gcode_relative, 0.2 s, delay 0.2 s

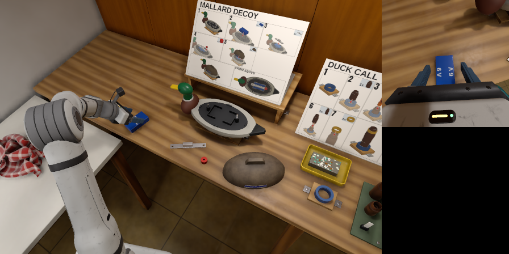R 652 183 56, 50 -34 -79, -56 -83 0, 74. Base. Camera 27 -263 900, 57 19 -80, 20 -98 -9

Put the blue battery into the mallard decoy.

G91 G1 X-1.0 Y2.3 Z-9.7
